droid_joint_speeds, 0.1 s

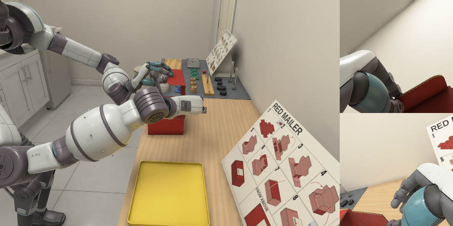R joints 70 31 -18 84 76 -62 35, 891 -180 1050, 1 86 -51, 100 -1 0, 24, tips 21 36 153, 30 80 154, 6 80 155. L joints 81 33 -78 109 -64 -79 96, 808 25 1092, 99 8 -8, -8 -2 -100, 0, tips 21 -48 153, 30 -66 156, 6 -67 155. Torso joints 442. Base. Camera 848 -1011 1460, -3 88 -47, 100 4 3

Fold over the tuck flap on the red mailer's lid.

[-0.02, 0.01, 0.01, 0.03, 0.00, 0.00, 0.01, 0.80, 0.000, 0.000, 0.000, 0.000, 0.000, 0.000, 0.000, 0.000, 0.000, -0.03, -0.04, -0.03, -0.12, -0.21, -0.05, 0.10, 1.00, 0.001, -0.006, -0.012, 0.006, -0.012, -0.005, 0.000, 0.000, 0.000, 0.002, 0.000, 0.000, 0.00]
